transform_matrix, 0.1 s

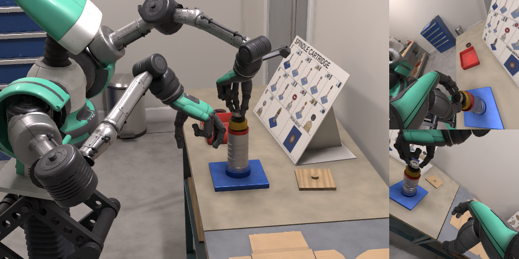R 429 -148 219, 0 0 -100, 98 19 0, 67, tips 15 6 125, 24 87 126, 6 87 126, -10 40 66, -21 39 60. L 512 87 209, 1 -1 -100, 57 -82 1, 25, tips 15 -27 124, 23 -67 125, 6 -67 125, -10 -40 63, -21 -39 56. Camera 600 -1528 875, -12 91 -41, 99 12 -2
right matrix: -0.193 0.981 -0.002 0.429 0.981 0.193 0.004 -0.148 0.004 -0.001 -1.000 0.219; gripper: 0.067; thumb: 0.015 0.006 0.125; index: 0.024 0.087 0.126; middle: 0.006 0.087 0.126; ring: -0.010 0.040 0.066; little: -0.021 0.039 0.060
left matrix: 0.824 0.566 0.012 0.512 0.566 -0.824 -0.006 0.087 0.006 0.012 -1.000 0.209; gripper: 0.025; thumb: 0.015 -0.027 0.124; index: 0.023 -0.067 0.125; middle: 0.006 -0.067 0.125; ring: -0.010 -0.040 0.063; little: -0.021 -0.039 0.056

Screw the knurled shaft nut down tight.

right matrix: -0.193 0.981 -0.001 0.429 0.981 0.193 0.004 -0.148 0.004 0.000 -1.000 0.219; index: 0.024 0.088 0.126; ring: -0.010 0.040 0.065
left matrix: 0.980 0.199 0.015 0.512 0.199 -0.980 -0.005 0.087 0.014 0.008 -1.000 0.209; gripper: 0.010; thumb: 0.016 -0.039 0.121; index: 0.022 -0.061 0.124; middle: 0.006 -0.059 0.123; ring: -0.010 -0.040 0.061; little: -0.020 -0.040 0.054
